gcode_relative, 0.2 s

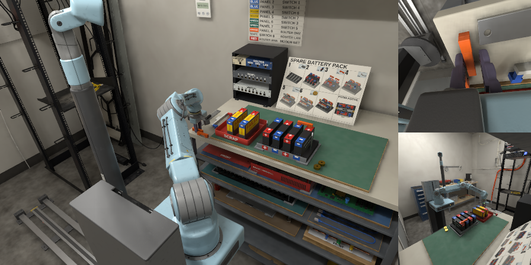R 612 427 16, 1 -1 -100, 100 0 1, 21. Base. Camera -372 -425 836, 64 55 -54, 60 -79 -9

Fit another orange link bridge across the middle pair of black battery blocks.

G91 G1 X0.1 Y-0.1 Z-0.6 A0.0 B0.0 C0.0 S0.0
